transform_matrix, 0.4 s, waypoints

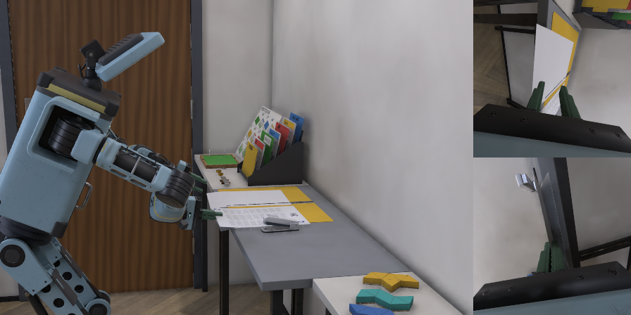R 523 0 14, 99 1 -15, -15 1 -99, 2. L 491 250 59, 90 -5 -44, 43 -11 89, 30. Base. Camera 246 -1896 641, 17 96 -21, 98 -17 1
right matrix: 0.008 -0.154 0.988 0.523 -1.000 0.008 0.009 0.000 -0.009 -0.988 -0.154 0.014; gripper: 0.002
left matrix: 0.088 0.433 0.897 0.491 0.993 -0.106 -0.046 0.250 0.075 0.895 -0.440 0.059; gripper: 0.030
base: 0.000 0.000 0.000

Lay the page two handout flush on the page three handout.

right matrix: 0.008 -0.151 0.989 0.529 -1.000 0.000 0.008 0.003 -0.001 -0.989 -0.151 0.015; gripper: 0.016
left matrix: 0.056 0.139 0.989 0.485 0.998 -0.030 -0.052 0.249 0.023 0.990 -0.140 0.016
